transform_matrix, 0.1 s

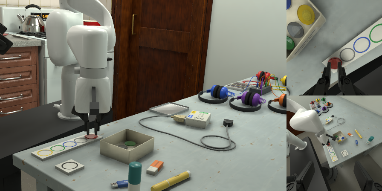R 338 -200 1110, 30 73 -62, 83 -52 -21, 89. L 359 77 842, 0 0 -100, -75 -66 0, 16. Camera 930 -639 1187, -47 84 -26, 86 50 6
right matrix: 0.470 0.831 0.297 0.338 0.449 -0.515 0.730 -0.200 0.760 -0.210 -0.615 1.110; gripper: 0.089
left matrix: 0.664 -0.747 -0.001 0.359 -0.747 -0.664 0.000 0.077 -0.001 0.000 -1.000 0.842; gripper: 0.016

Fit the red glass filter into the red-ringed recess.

right matrix: 0.470 0.831 0.298 0.337 0.449 -0.515 0.730 -0.200 0.760 -0.210 -0.615 1.110
left matrix: 0.657 -0.754 0.002 0.364 -0.754 -0.657 -0.005 0.076 0.006 0.002 -1.000 0.875; gripper: 0.020
